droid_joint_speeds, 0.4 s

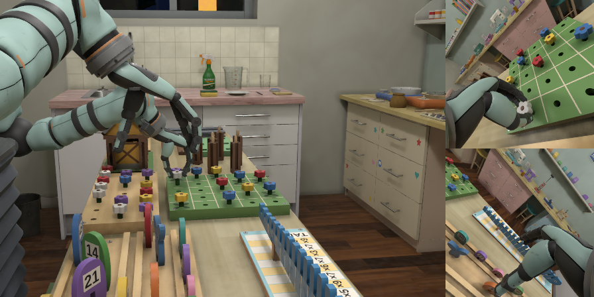R joints 43 54 -35 134 79 -121 106, 430 -183 198, 0 0 -100, 100 0 0, 81, tips 13 -10 103, 18 89 104, 3 90 105. L joints 14 14 -5 108 25 -100 64, 481 274 31, 0 0 -100, -92 -38 0, 20, tips 13 -23 104, 20 -55 105, 6 -57 105. Torso joints 264. Base. Camera 424 -813 334, 15 96 -22, 99 -15 0

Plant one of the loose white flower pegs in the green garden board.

[0.00, 0.00, 0.00, 0.00, 0.00, 0.00, 0.00, 0.00, 0.000, 0.000, 0.000, 0.000, 0.000, 0.000, 0.000, 0.000, 0.000, -0.01, 0.04, -0.05, -0.03, -0.01, 0.05, 0.04, 0.94, 0.000, 0.000, 0.000, 0.000, 0.000, 0.000, 0.000, 0.000, 0.000, 0.000, 0.000, 0.000, 0.000]
